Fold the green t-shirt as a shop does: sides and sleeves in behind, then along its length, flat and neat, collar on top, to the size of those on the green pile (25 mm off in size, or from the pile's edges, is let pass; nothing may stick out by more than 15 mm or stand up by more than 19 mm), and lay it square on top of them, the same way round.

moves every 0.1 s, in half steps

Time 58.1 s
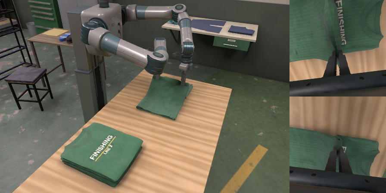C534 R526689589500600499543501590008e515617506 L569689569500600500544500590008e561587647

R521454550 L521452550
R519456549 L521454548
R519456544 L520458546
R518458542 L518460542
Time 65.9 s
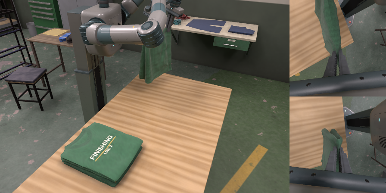C534 R507612583481597517428475565008e507576493 L539612618481597517428475565007e536526688

R470496471503476501500 L440496495503476503500
R472496472501478504500e487506482 L442496494501478504500
R475496473501478504500e484498480 L444496494501478504500
R474496476501478504500e481492479 L444496494501478504500
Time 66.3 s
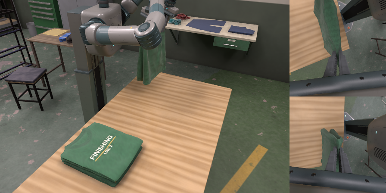C534 R503611578477596515420473554008e504576490 L529611617478596515420473554007e533523688

R474496476501478502500e481492479 L445496496501480504500
R474496478501480502500 L447496495501480502500
R475496480501482502500 L450496493501482502500
R476498481501484502500 L453498495501482502500
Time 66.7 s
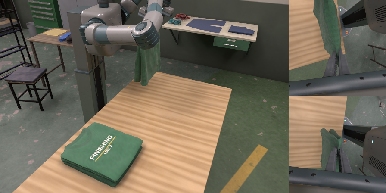C534 R498611574474596513415471544008e501575487 L520611616475596513415472544007e530520688

R478498483501484502500 L455498494501484504500
R479498484501484502500e491502488 L455498496501484504500
R480498486501484502500e489496487 L457498495501486502500
R480498486501486502500e483488485 L462498495501486502500
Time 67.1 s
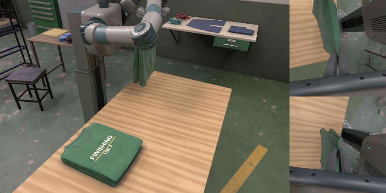C534 R495611570472595511411470535008e500575485 L513611615472595511412470535007e528518687

R480498488501488502500e485488489 L462496495501488502500
R483498489500490500500e488492490 L466496496501488502500
R486498491500490500500e493498494 L471498496500490500500
L480498497
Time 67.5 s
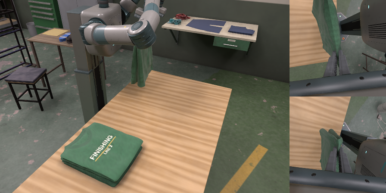C534 R492611568471595509409470529008e497573483 L507611613471595510409469529007e525516686

L489498500500496500500
hold
hold
hold
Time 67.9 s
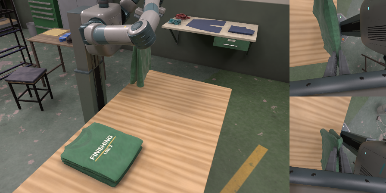C534 R492611568471595509409469528008e497573483 L506611613470595509409469528007e525515686

hold
R497498503
hold
hold
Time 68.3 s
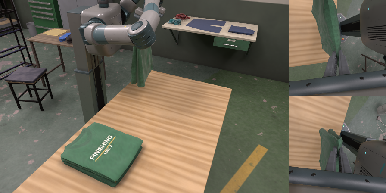C534 R492611568471595509409469528008e497573483 L506611613470595509409469528007e525515686

L499498503
hold
hold
hold
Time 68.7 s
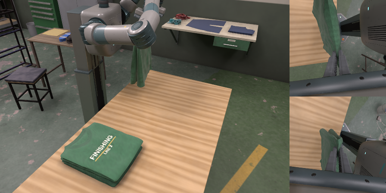C534 R492611568471595509409469528008e498573483 L506611613470595509409469528007e525515686

hold
hold
hold
hold
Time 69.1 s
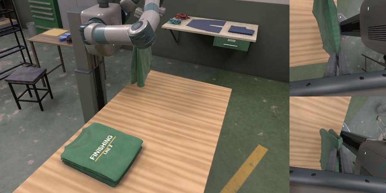C534 R492611568471595509409469528008e498573483 L506611613470595509409469528007e525515686

hold
hold
hold
B499496499
B498489498
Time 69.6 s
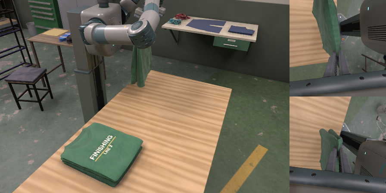C534 R492611568470595509409469528008e497573483 L506611613470595509409469528007e525515686

B496481497
R493498494 L493498494 B495474496
B493467495
B492461494
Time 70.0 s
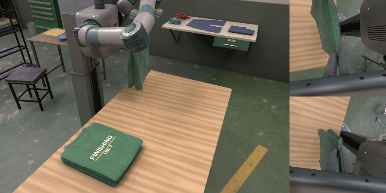C534 R485611556471595509410469530008e490573473 L500611601471595509409469529007e520515675

B490455493
B489449492
B488444492
B487440491
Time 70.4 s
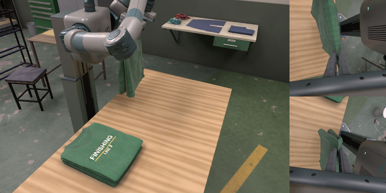C534 R472611535471595510410469532008e477573452 L488611579471595510410469531007e511515654

B486437490
B486434489
B486431489
B485429489
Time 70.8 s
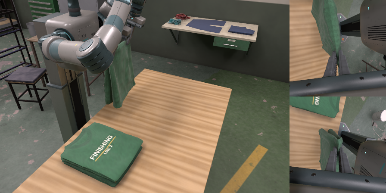C534 R455611507471595511411469534008e457573425 L472611551471595511411469534007e498515626

B485429489
B485429489
B485430489
B485431489
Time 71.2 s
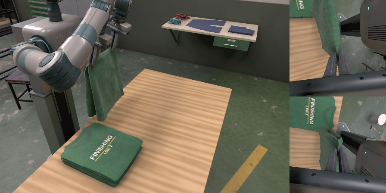C534 R439611482472595512412469537008e436573397 L457611526472595512412469537007e483515596

B485434489
B486436490
B487440491
B489445492
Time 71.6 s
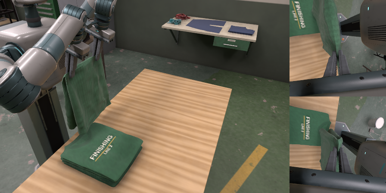C534 R418611454472595513414469540008e415573372 L438611497472595513413469539007e468515570

B490450492
B491456493
B491462494
B493468495
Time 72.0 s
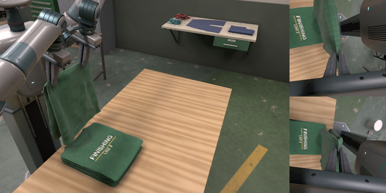C534 R406611438472595514414469542008e401573355 L427611480472595514414469541007e458515552

B495475496
B496482497
B498489498
hold
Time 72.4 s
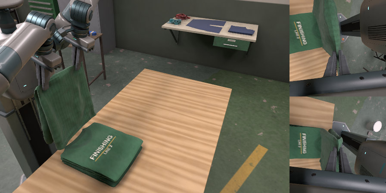C534 R401611432473595514415469542008e394573348 L422611474472595514415469542007e453515544

hold
hold
hold
hold
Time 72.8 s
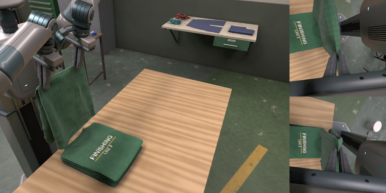C534 R402611433472595513415469542008e394573348 L423611475472595514415469542007e453515544

hold
hold
hold
hold
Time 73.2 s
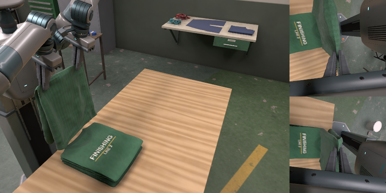C534 R402611432472595514415469542008e394573347 L423611475472595514415469542007e453515544

hold
hold
hold
hold
hold
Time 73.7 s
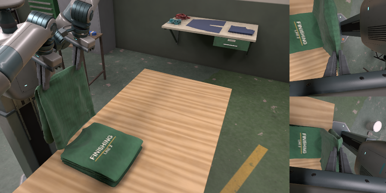C534 R402611432472595514415469542008e394573348 L423611475472595514415469542007e453515544

hold
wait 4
R491500505 L491500505
R486504509501498502500 L485504510501498502500
R481506512 L480506514
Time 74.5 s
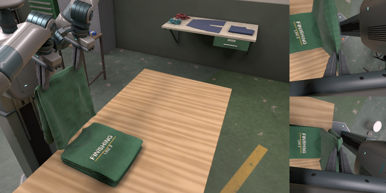C534 R401611433472595514415469542008e394573348 L422611475472595514415469542007e453515544

R478508515501500504500 L478508515501500504500
R476510516 L476510516
R476512516501500504500 L476512516501500504500
R475514514501500504500 L476512516501500504500
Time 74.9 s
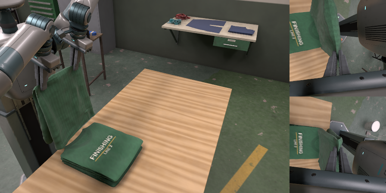C534 R397613435471594514415467542008e395574348 L418613478470594514415467541007e453515544

R475514514501500504500 L476514516501498504500
R476516516503500503500 L476518516504500505500
R478520515504500505500 L475520514
R479522512 L477522513502500506500
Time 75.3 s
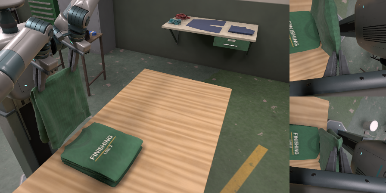C534 R394616437468594515416465541008e396576348 L414616480468593516416464541007e454516543

R481526512502500506500 L481524512502500506500
R481528512502500506500 L482530513502500506500
R481534512503500507500 L483534511502500506500
R483538511505500507500 L484538508502500506500
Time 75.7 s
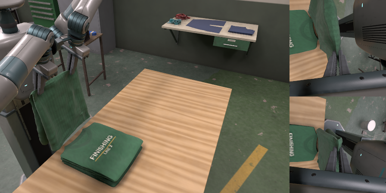C534 R391622439465592517417461541008e397580348 L411621482465592517417461540007e456518541

R486540508505500507500 L486540508505500507500
R494538502 L494538502505500507500
R505534496502500506500 L506534498
R520530490502500506500 L520530490502498506500
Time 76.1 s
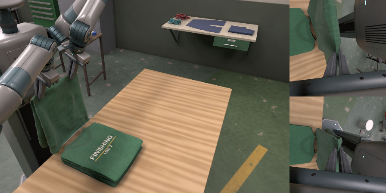C534 R390629440462591519419458540008e397587347 L410628482462590519419457540007e460522537

R533526485503500507500 L531526486502498506500
R538520483e493528492 L538522483502500506500
R542516480501498504500 L542516482501500504500
R542512480501498504500 L543510479501500504500
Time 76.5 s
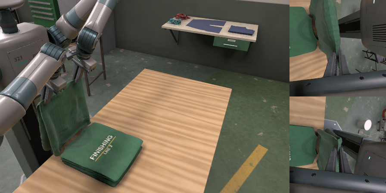C534 R396633437459589520420454539008e396592346 L417633479459589520420454539007e465527534

R543508479 L543508479501500504500
R545508478501500502500 L545508478
R545510478501500502500 L543510479501500502500
R542514480501500504500 L542514480503500503500
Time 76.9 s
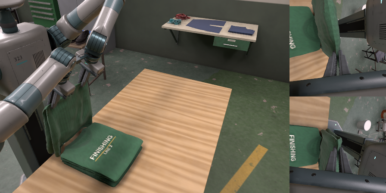C534 R404635433457588521421452538008e396595346 L425634475457588521421452538007e469531533

R540518480 L540518480
R538522481501500504500 L538524483503500503500
R536528482e500506500 L538528483501500504500
R537532484503500503500e497492497 L537532484
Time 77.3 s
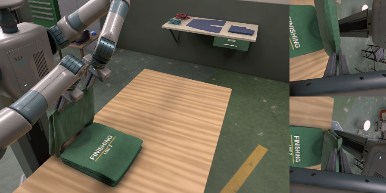C534 R411639429454586522422450538008e396599346 L432638472455586522422449537007e472537529

R537536484 L534536483501500504500
R536538482501500504500 L535538485
R534542483 L535542485501500504500
R534542483501500504500 L534544483
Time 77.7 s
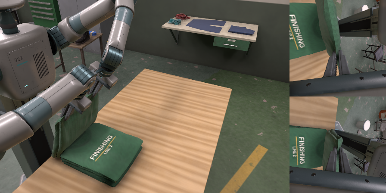C534 R418646426452585523424447537008e396600346 L438645469453585523423447537007e475544526

R535542485 L534544483501500504500
R535542485501500502500e507514506 L534542483
R534542483501500502500e509496507 L535540485
R534538483e509496507 L535540485501500502500
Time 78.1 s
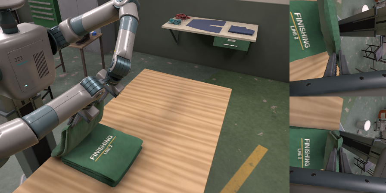C534 R424653423451584524425446537008e397603347 L445653465451584524424446537007e479551522

R534538483501500502500e512506510 L535538485
R534536483 L537538484501500502500
R536538482 L535538485
R534536483501500502500 L535538485501500502500
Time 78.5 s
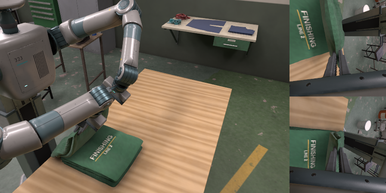C534 R431660419450583524425445537008e399604349 L451660462450583524425444536007e481558518

R533534485 L530534484
R522524491 L522524490
hold
R500502500
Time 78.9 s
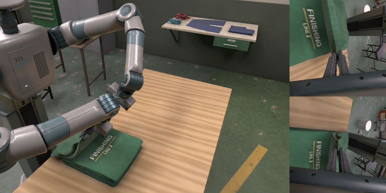C534 R435665417449583524426444536008e401607350 L456665460449583524426444536007e482563515

hold
hold
hold
hold
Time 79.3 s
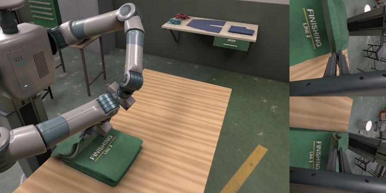C534 R435665417450583524426444536008e401607350 L456665460450583524425444536007e482563515

hold
R500500500 L500500500
R509510496 L509510496e510532492
R522522490 L522524490501500502500e517556494
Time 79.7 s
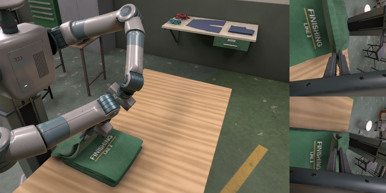C534 R436666417450583524426444536008e401607350 L457666460450583525426444536007e483563515

R531532486501500502500 L531534486e517564487
R535536485 L535536485
R533536485 L533536485
R530534484500500500500 L530534484500500500500
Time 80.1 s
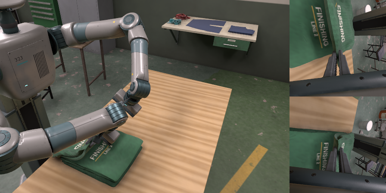C534 R442672414449582525426443536008e403610353 L463672457449582525426443536007e485572513

R528534485 L528534485
R528534485e521506522 L530532484e504554477
R530532484500500500500e524494523 L531532486e506562487
R533530485e524494523 L532532488e506560487
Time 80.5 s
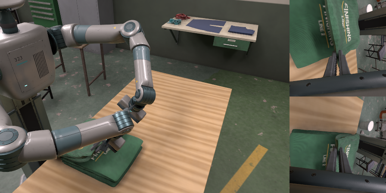C534 R447678411448582525426443536008e406612356 L468678454448582525426443536007e486580510

R531530486e522504524 L530532489
R529530487 L529530487
R527528486 L527528486
R527528486 L527528486
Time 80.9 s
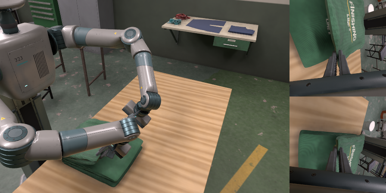C534 R453684408448582525427442536008e410613360 L474684451448582525426443536007e486588507

R527526486 L527528487
R527526487 L527526487
R526524490 L525524488
R525522488 L525524488
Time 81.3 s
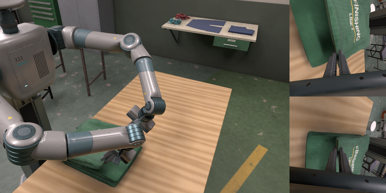C534 R458689406448582525427442536008e413615364 L479689449448582525426443536007e484593503

R524522489 L524522491
R523520487 L522520491
R522518490 L522518490
R520516490 L522518490
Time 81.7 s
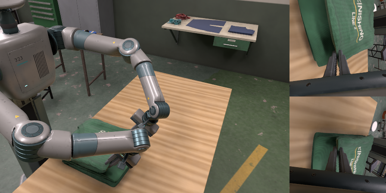C534 R463693404448582525426443536008e416617368 L483693447448582525426443536007e483598499

R520516490 L520516490
R518516491 L520514490
R518514491 L519512493
R516512492 L517512494
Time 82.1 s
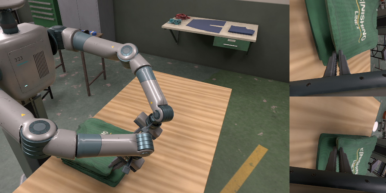C534 R466696402448582525426442536008e418619373 L487695445448582525426443536007e481603495

R514510492 L514510492
R512508493 L511510496
R507504497 L507506497
hold
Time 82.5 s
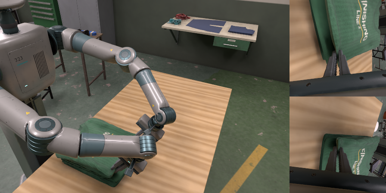C534 R469697401448582525426443536008e421620377 L490697444448582525426443536007e479607492

hold
hold
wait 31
R500500500 L501500502
R504502499 L502500499
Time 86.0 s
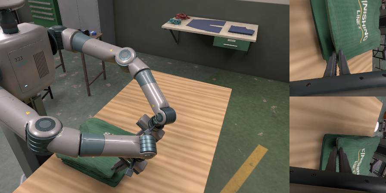C534 R469697401449582525426443536008e421620377 L490697444449582525426443536007e479607491

R506504498 L506502498
R506504498 L506502498
R506502498 L506502498
R503500497 L504500499
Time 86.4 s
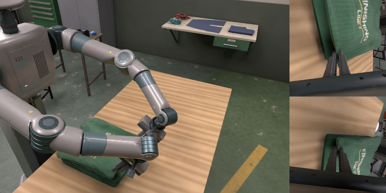C534 R470698400448582525426443536008e422620380 L491698443448582525426443536007e478609489

hold
L499498503
hold
hold
R502494499499500496514 L501496502499500496515
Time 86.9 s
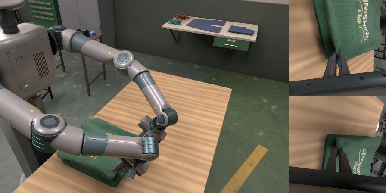C534 R471698400448582525426443536008e423620381 L492698443448582525426443536007e477610489

R506492498497500493526 L506492498497500493527
R510490494493500488500 L511490496496500489500
R514490492492500486508 L514490492492500486508
R518490491491500482500 L519492493491500482500
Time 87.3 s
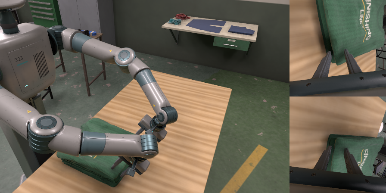C534 R473697399453586522423448538042e421618377 L494697442453585523423448537042e479606491

R522490490490500480504 L522490491490500480504
R524488489490500478500 L524488491490500478500
R525486488489500476504 L523486487489500476504
R525482488488500475500 L525482486486500475500
